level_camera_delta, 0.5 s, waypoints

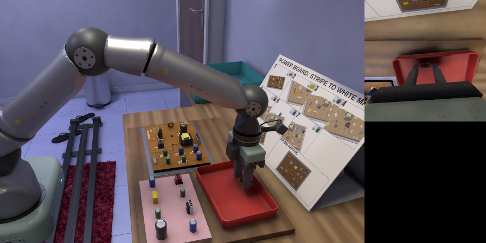R 150 515 601, 0 100 0, 29 0 -96, 37. Base. Camera 561, -1 49 87, 100 1 0

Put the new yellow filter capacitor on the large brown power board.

R486446496500501500500 B500500500
